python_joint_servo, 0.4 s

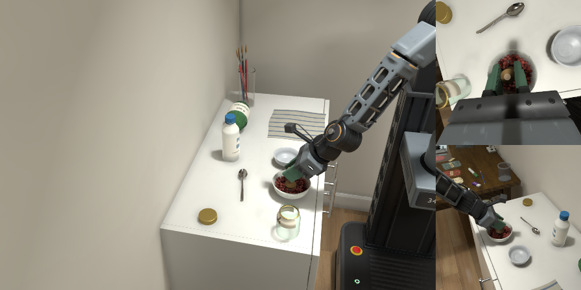R joints 62 23 124 -94 20 -59, 225 -445 77, -5 -64 -77, -100 9 0, 22. Torso joints 444. Camera 1096 -401 790, -78 -23 -58, -25 97 -4
arm.servo_j([1.077, 0.397, 2.163, -1.645, 0.357, -1.022])
arm.gripper.move(0.022)
torso.move(0.444)

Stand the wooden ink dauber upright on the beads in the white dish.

arm.servo_j([1.084, 0.387, 2.181, -1.672, 0.352, -0.999])
arm.gripper.move(0.012)
